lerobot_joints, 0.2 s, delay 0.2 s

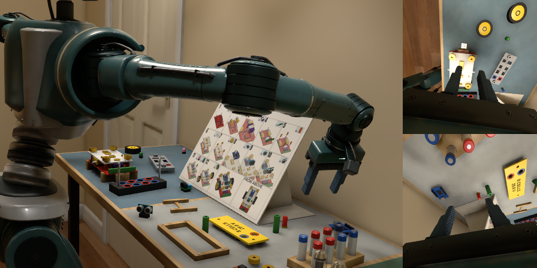R joints 95 65 -106 79 -61 69 -72, 507 -361 135, 8 43 -90, -98 20 0, 61. L joints 48 108 -45 128 -78 86 -71, 282 420 216, 1 0 -100, 100 -10 1, 31. Torso joints 399. Base. Camera -278 -1185 471, 49 85 -20, 87 -49 5
{"right_j1.pos": 94.5, "right_j2.pos": 64.6, "right_j3.pos": -106.2, "right_j4.pos": 79.1, "right_j5.pos": -60.6, "right_j6.pos": 69.1, "right_j7.pos": -72.0, "right_grip.pos": 55, "left_j1.pos": 48.3, "left_j2.pos": 107.5, "left_j3.pos": -44.8, "left_j4.pos": 127.9, "left_j5.pos": -77.9, "left_j6.pos": 86.0, "left_j7.pos": -70.7, "left_grip.pos": 28, "t1.pos": 398.6, "forward.pos": 0.0, "left.pos": 0.0, "turn_left.pos": 0.0}

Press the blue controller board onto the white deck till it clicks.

{"right_j1.pos": 80.7, "right_j2.pos": 46.9, "right_j3.pos": -98.7, "right_j4.pos": 48.5, "right_j5.pos": -46.4, "right_j6.pos": 66.0, "right_j7.pos": -84.1, "right_grip.pos": 55, "left_j1.pos": 48.3, "left_j2.pos": 107.8, "left_j3.pos": -44.9, "left_j4.pos": 127.9, "left_j5.pos": -77.9, "left_j6.pos": 85.9, "left_j7.pos": -70.4, "left_grip.pos": 28, "t1.pos": 398.6, "forward.pos": -0.1, "left.pos": 0.1, "turn_left.pos": 0.0}
